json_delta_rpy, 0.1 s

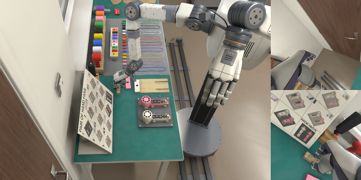R 233 -579 47, 0 1 -100, 46 -89 0, 6, tips 15 31 124, 16 62 125, 6 44 75, -10 40 66, -22 39 59. L 597 -68 758, 0 0 -100, -100 0 0, 96, tips 15 12 123, 21 -106 124, 4 -106 125, -13 -107 122, -28 -104 102. Base. Camera 1110 -102 1342, -55 -23 -80, -41 91 2

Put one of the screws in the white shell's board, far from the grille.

{"right": {"position": {"x": 3.9, "y": -0.8, "z": 6.5}, "grip": 0.06}}
